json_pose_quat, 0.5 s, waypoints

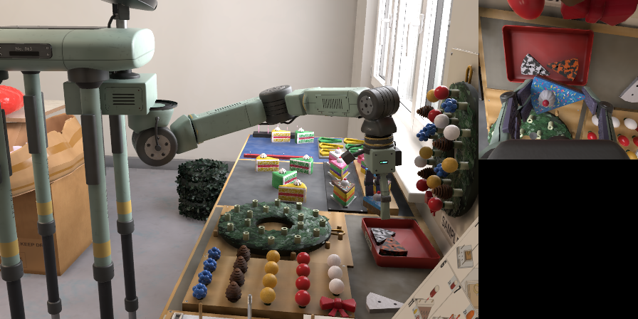R 781 -237 120, 11 0 -99, -5 -100 -1, 83. Base. Camera 412 -1306 553, 3 96 -29, 100 -3 1
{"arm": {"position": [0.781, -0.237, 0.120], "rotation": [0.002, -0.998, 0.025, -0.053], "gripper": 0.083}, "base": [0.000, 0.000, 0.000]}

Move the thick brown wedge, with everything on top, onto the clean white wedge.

{"arm": {"position": [0.757, -0.357, 0.120], "rotation": [0.017, -0.946, -0.319, -0.051], "gripper": 0.077}}
